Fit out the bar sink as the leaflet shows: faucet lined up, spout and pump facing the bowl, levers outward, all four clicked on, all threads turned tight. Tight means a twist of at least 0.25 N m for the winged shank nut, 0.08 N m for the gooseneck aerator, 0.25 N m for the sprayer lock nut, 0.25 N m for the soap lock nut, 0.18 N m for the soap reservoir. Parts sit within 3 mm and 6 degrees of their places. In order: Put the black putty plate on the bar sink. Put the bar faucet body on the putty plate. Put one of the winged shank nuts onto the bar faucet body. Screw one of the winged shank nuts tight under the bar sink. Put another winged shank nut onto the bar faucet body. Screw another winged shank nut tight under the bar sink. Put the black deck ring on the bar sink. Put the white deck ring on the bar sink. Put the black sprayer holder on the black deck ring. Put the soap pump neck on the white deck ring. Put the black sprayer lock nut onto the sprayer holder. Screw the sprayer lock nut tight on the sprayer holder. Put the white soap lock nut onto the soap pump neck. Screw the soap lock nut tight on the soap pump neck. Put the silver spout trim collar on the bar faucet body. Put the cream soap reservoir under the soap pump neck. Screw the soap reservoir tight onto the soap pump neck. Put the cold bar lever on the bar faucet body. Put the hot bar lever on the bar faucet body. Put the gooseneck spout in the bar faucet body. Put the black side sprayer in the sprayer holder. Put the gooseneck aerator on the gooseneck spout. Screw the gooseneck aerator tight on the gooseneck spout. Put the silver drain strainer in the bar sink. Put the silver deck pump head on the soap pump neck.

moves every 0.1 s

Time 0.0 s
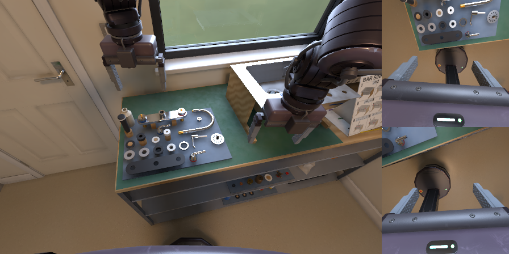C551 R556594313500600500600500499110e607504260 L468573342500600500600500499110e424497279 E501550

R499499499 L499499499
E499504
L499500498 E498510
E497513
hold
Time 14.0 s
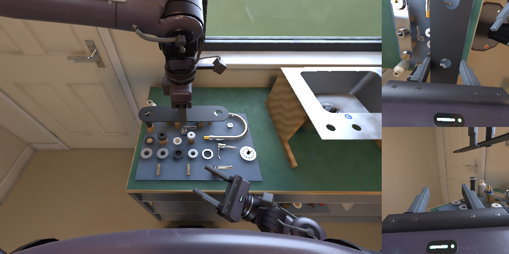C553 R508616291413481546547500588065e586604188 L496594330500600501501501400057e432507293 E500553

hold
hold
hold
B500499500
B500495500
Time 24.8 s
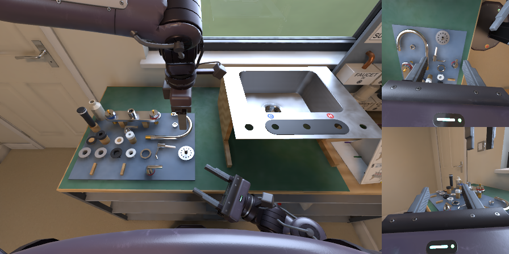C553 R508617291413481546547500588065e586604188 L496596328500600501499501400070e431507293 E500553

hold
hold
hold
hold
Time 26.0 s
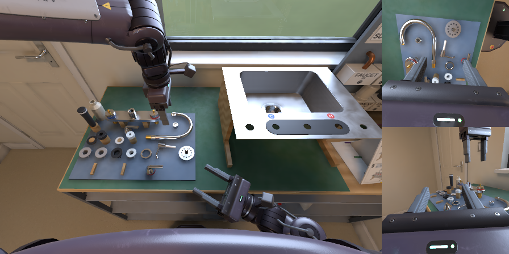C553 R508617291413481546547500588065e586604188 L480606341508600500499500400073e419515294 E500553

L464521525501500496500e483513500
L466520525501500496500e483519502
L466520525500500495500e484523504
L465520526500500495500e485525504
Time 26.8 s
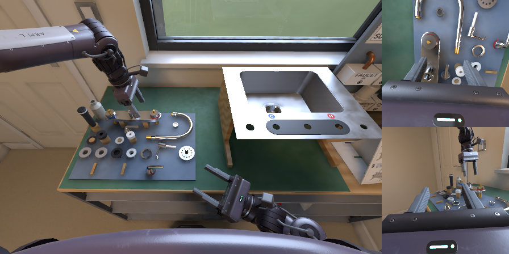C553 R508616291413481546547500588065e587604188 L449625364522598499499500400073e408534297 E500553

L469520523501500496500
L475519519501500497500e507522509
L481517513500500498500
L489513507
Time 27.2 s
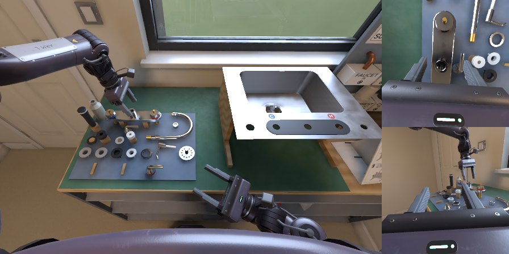C553 R508616290413481546547500588065e587604188 L437633373527596499498500400073e411542300 E500553

L496509503501499499500
L499504500
hold
hold
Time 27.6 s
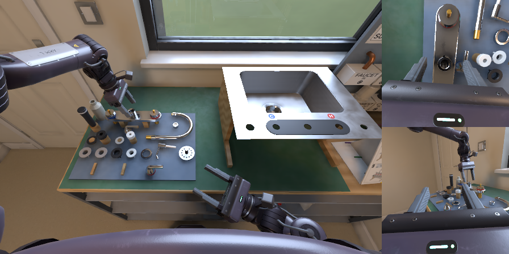C553 R508616290413481546547500588065e587604188 L436636374528596500499500400073e411544301 E500553

hold
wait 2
L501499499
L502499499
hold
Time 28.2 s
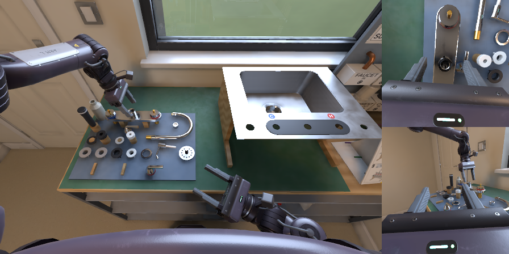C553 R508616291413481546547500588065e587604188 L436636374528596500499500400073e411544301 E500553

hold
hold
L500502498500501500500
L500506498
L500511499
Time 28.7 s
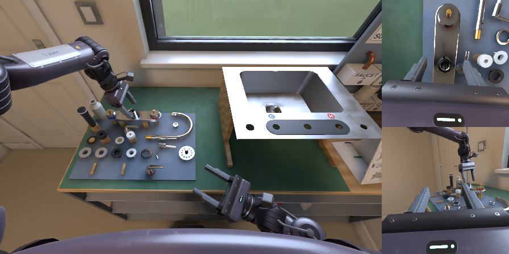C553 R508616291413481546547500588065e587604188 L436638374528596500498500400073e411545301 E500553

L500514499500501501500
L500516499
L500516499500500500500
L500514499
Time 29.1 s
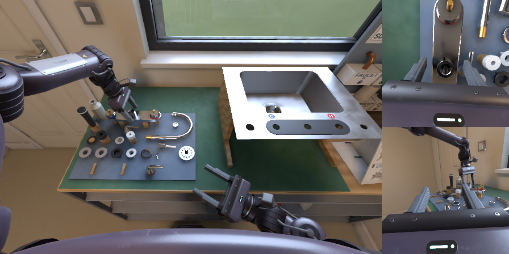C553 R508616291413481546547500588065e587604188 L436646374527596499497500400073e413549302 E500553

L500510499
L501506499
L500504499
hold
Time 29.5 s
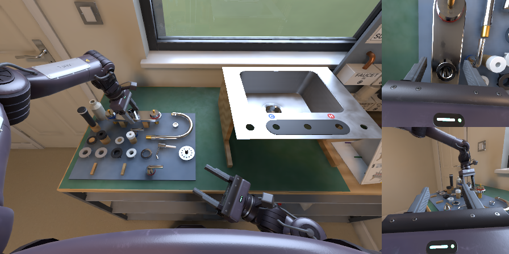C553 R508616290413481546547500588065e587604188 L436649374527596499498500400073e414552303 E500553

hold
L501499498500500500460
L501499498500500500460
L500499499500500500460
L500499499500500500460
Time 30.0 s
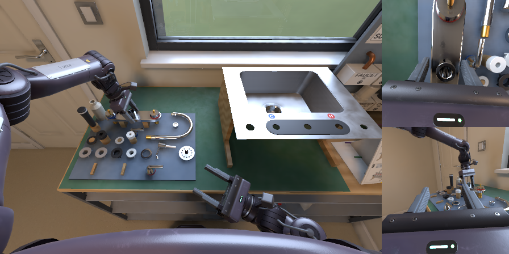C553 R508616290413481546547500588065e587604188 L436649374528596499497500400063e414552303 E500553

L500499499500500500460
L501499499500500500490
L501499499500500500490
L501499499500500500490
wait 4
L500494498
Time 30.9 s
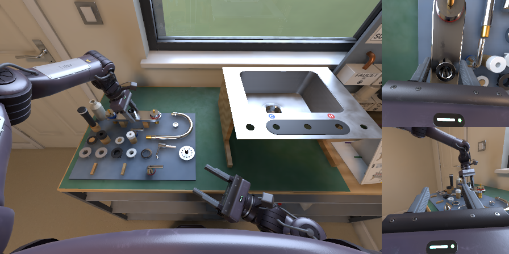C553 R508616291413481546547500588065e587604188 L436649374528596499498500400057e415552303 E500553

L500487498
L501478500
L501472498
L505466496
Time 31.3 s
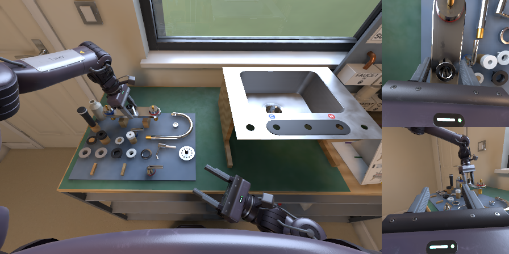C553 R508616290413481546547500588065e587604187 L436642374528596499498499400057e413547302 E500553

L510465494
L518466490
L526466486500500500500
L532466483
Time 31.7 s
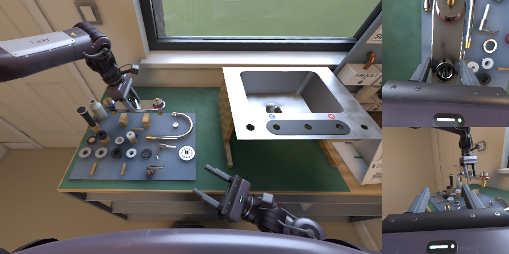C553 R508616290413481546547500588065e587604187 L446626370527596499498500400057e409539299 E500553

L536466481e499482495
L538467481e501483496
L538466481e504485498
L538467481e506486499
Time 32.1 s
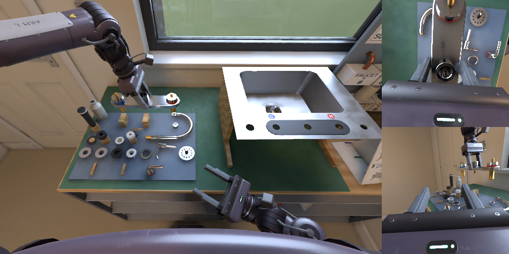C553 R508617290413481546547500588065e587604188 L462612362527596499498500400057e408532296 E500553

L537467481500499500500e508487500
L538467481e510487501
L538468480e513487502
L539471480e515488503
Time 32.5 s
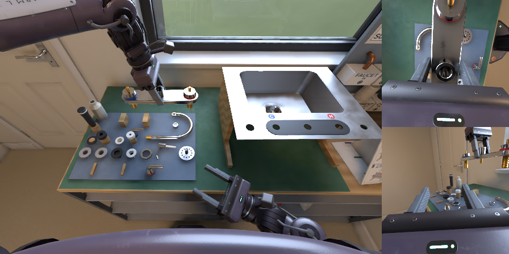C553 R508617290413481546547500588065e587604188 L479599354527596500499500400057e412526296 E500553

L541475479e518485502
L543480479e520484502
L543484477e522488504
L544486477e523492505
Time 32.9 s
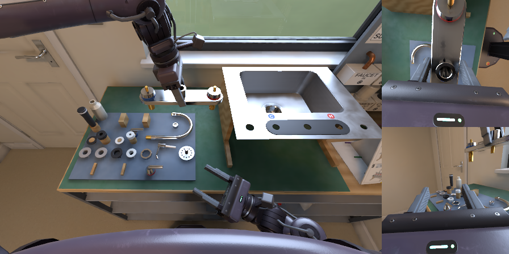C553 R508617290413481546547500588065e586604188 L498592345527596499499500400057e419521297 E500553

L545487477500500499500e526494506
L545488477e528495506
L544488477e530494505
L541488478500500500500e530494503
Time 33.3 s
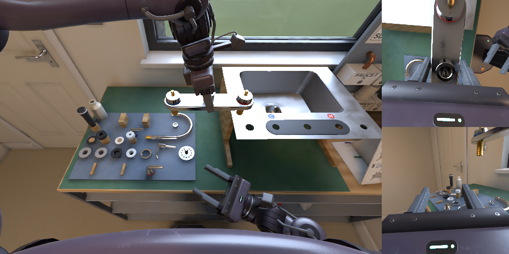C553 R508617290413481546547500588065e586604188 L516588336527596499499499400057e431518300 E500553

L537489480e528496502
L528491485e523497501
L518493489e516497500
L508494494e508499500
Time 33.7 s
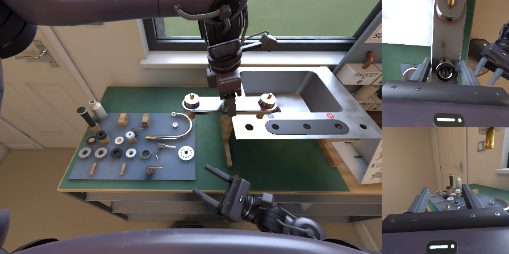C553 R507617291413481546547501588065e586604188 L530585329527596499499499400057e441516300 E500553

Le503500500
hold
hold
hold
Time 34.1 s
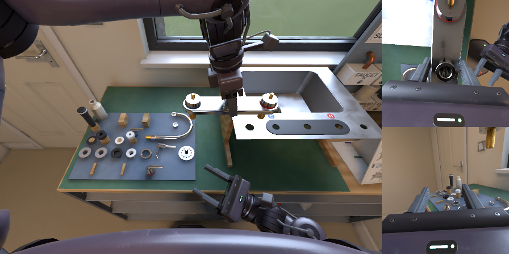C553 R508616291413481546547500588065e586604188 L530585330527596499499499400057e442516300 E500553

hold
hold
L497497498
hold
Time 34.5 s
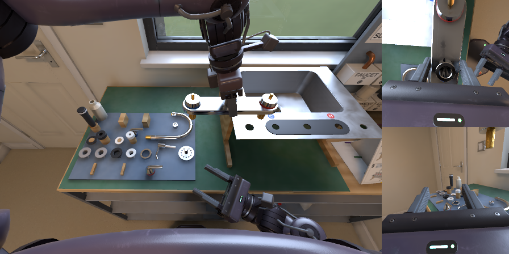C553 R508616291413481546547501588065e586604188 L530585329527596499499499400057e442516300 E500553

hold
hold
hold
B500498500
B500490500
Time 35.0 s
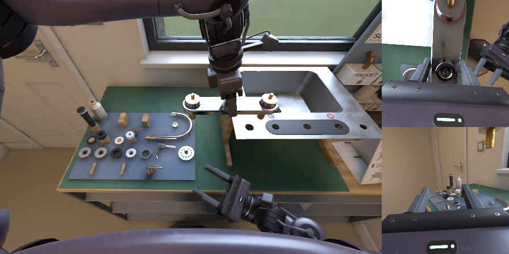C553 R508616291413481546547500588065e586604188 L530585329527596499499499400057e442516300 E500553

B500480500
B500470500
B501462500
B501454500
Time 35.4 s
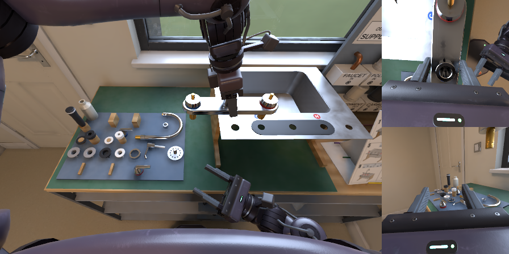C553 R508616291413481547547500588065e584604188 L530585329527596499499499400057e440516301 E500553

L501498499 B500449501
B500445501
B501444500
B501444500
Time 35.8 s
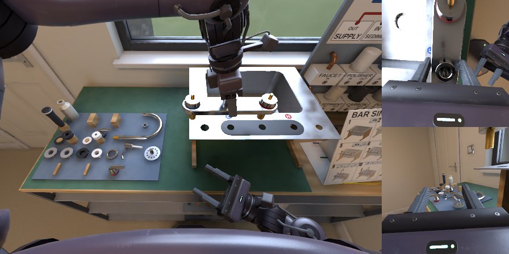C553 R508616291413481546547500588065e583604188 L530585329527596499499499400057e438517301 E500553

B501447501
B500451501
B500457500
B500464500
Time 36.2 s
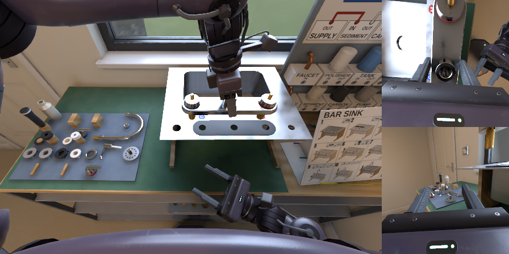C553 R507616290413481546547501588065e583604188 L529585329527596499499499400057e438517300 E500553

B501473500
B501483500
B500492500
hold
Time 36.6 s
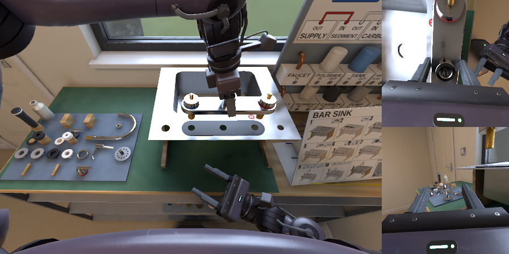C553 R507617290413481546547501588065e585604188 L529585329527596499499499400057e440517300 E500553

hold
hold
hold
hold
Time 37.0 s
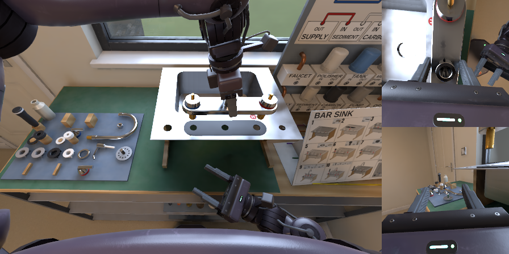C553 R508616291413481546547501588065e586604188 L530585329527596499499499400057e442517301 E500553

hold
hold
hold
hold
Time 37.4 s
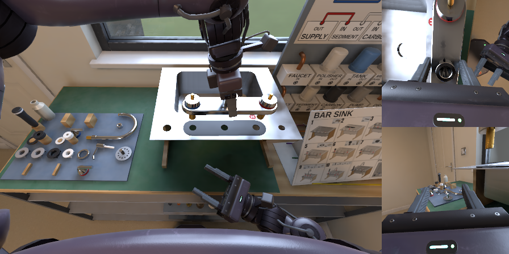C553 R508616291413481546547500588065e586604188 L530585329527596499499499400057e441517300 E500553

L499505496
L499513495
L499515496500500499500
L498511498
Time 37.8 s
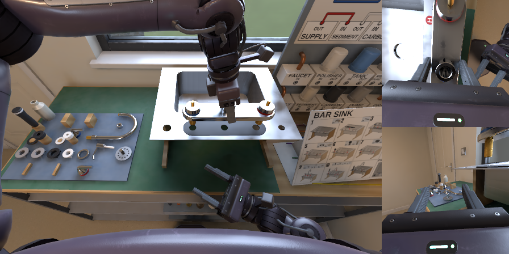C553 R508616291413481546547501588065e586604188 L530591328528596499499499400057e440519302 E500553

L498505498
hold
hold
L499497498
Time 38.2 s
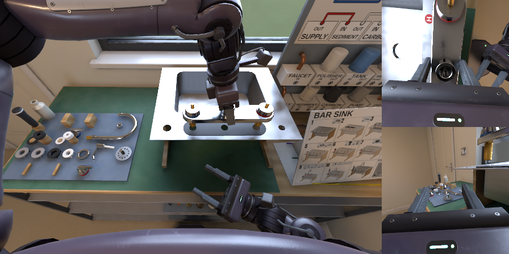C553 R508616291413481546547500588065e586604188 L530592328528596499500499400057e440521302 E500553

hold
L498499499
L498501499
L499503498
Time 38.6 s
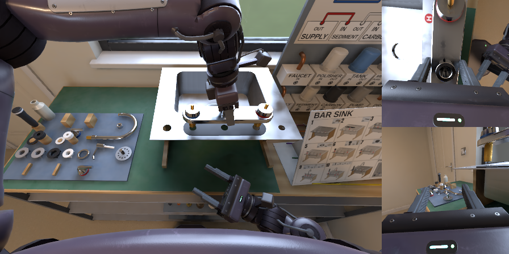C553 R508616291413481546547501588065e586604188 L530594328528596499499499400057e440521303 E500553

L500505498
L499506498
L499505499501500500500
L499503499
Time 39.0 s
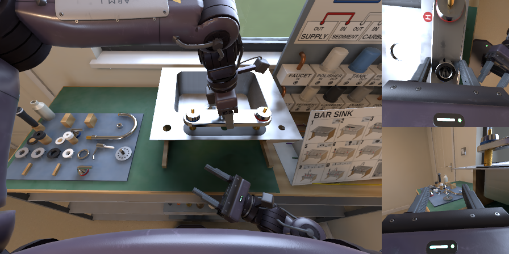C553 R508616291413481546547500588065e586604188 L530597328528596500499500400057e440523303 E500553

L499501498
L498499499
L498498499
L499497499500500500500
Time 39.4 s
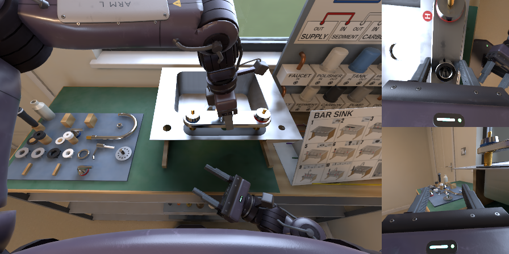C553 R508616291413481546547500588065e586604188 L530598328528596500499500400057e440523304 E500553

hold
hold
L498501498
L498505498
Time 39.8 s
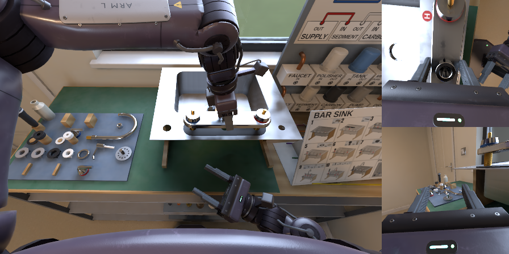C553 R508616291413481546547500588065e586604188 L530599328527596500499500400057e440524304 E500553

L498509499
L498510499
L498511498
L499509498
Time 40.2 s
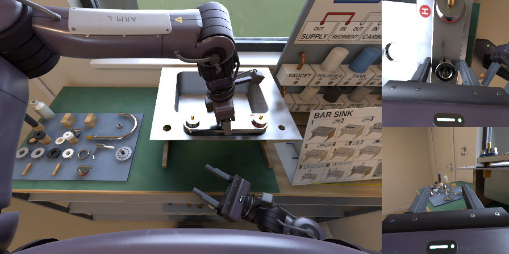C553 R508616291413481546547501588065e586604188 L530605328527596500499500400057e440527305 E500553

L499505498
L499503499500500500513
L499501499
hold
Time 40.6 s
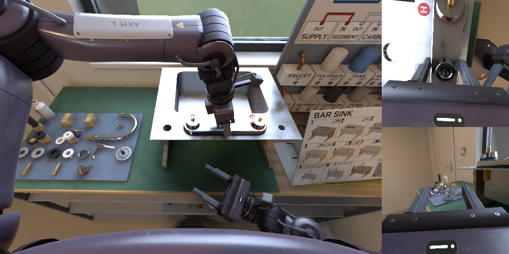C553 R508616291413481546547500588065e586604188 L530607328527596500499500400064e441528306 E500553

hold
hold
hold
L498499499
L498493499e501494498
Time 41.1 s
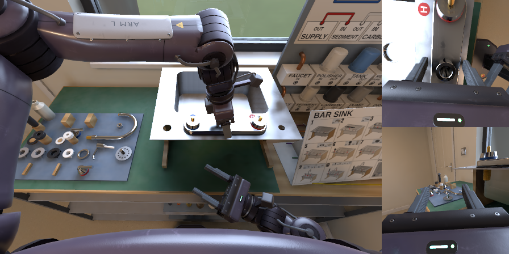C553 R508617291413481546547500588065e586604188 L530606328527596500499500400070e441528306 E500553

L499486499e501490496
L499480498
L499476498
L499477499
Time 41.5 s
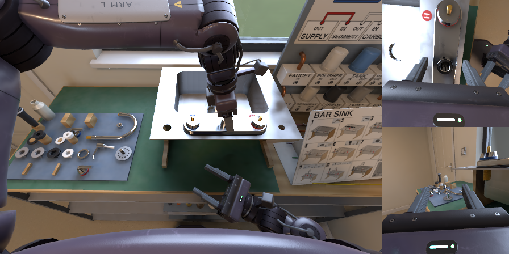C553 R508616291413481546547500588065e586604188 L530597328527596500500500400070e440523304 E500553

L499483499
L499491499
hold
hold
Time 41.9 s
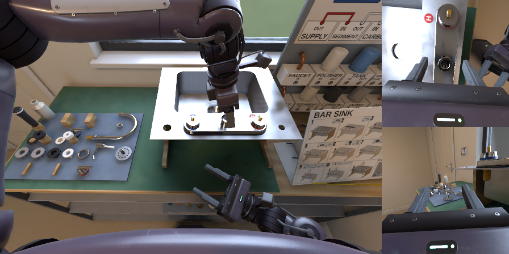C553 R508616291413481546547500588065e586604188 L530594329527596500499500400070e441521303 E500553

L490499499500504500489
L479498500500507501500
L467496502501511502500
L458495503501515502500
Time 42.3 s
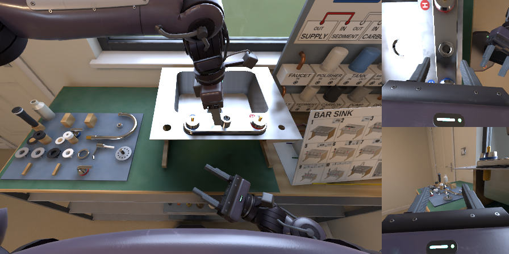C553 R508616291413481546547500588065e586604188 L519593329525597497486501401059e435520302 E500553

L451495503500517502500e471490489
L448495504500518502500
L448494504501518502500
L448495504501518503500e478485483
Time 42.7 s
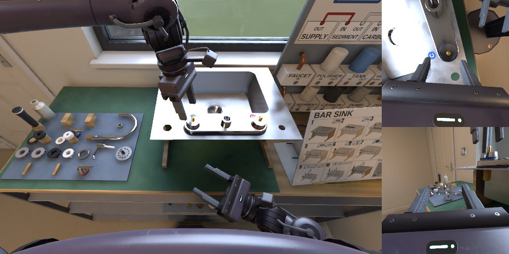C553 R508616291413481546547500588065e586604188 L497591332521597491459501409059e421517296 E500553

L449495504501518503500e484480480
L449494504501518503500e485484481
L448494504501519502500e485489483
L448495505502519502500
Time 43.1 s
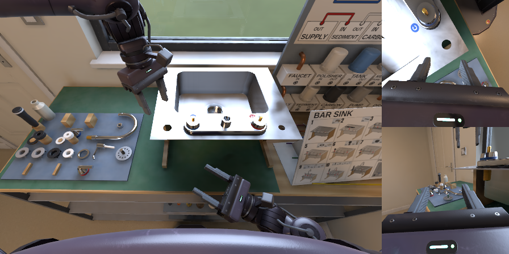C553 R508616291413481546547500588065e586604188 L474589334515598488435501424059e413510288 E500553

L448496505502518502500
L449497505502518502500
L451502505502519502500
L452509505502519502500e493496490
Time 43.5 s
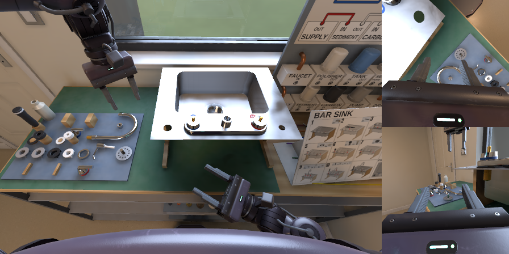C553 R508617291413481546547500588065e587604188 L452590337509599488416501445059e407508281 E500553

L453516505503518502500e491501493
L455521505503518502500e487508496
L455524504503519502500
L456525504503519501500
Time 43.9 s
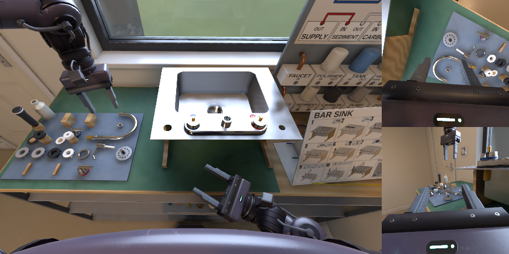C553 R508616291413481546547500588065e587604188 L431599339504599490404501471059e402510278 E500553

L456525505503518501500e484517499
L456525505503518501500e481523500
L456525505502519501500e482524500
L457525505502519500500e483524499
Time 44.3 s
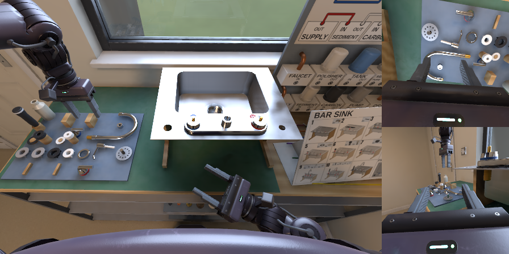C553 R508616291413481546547500588065e587604188 L411611342501600492400501500059e394519277 E500553

L458525505503518500500e483526497
L457524504503518500500e485525497
L457524504503519500500e487524497
L458524505503519500500e489525498
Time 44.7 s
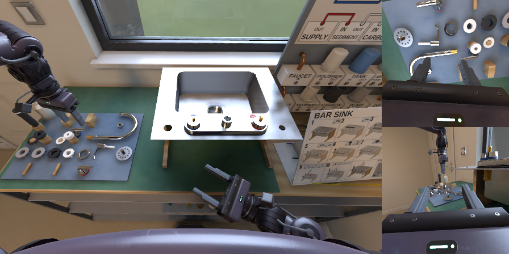C553 R508617291413481546547500588065e587604188 L392623344500600496404501528059e387530276 E500553

L460523505503517500500e492524500
L464521504503515500500e495519501
L472516503502512500500e498515503
L481510501501509500500e499513503
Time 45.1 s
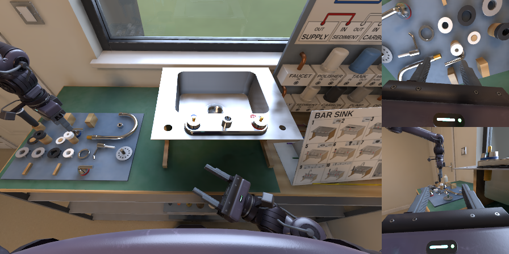C553 R508616291413481546547500588065e587604188 L377631346501600499412501547059e385539276 E500553

L491504500501505500500e500506502
hold
hold
hold
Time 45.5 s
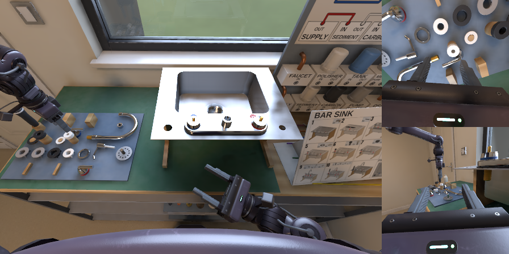C553 R508616291413481546547500588065e587604188 L375632346501600500413501550059e384540276 E500553

hold
hold
L502499500
L503499500
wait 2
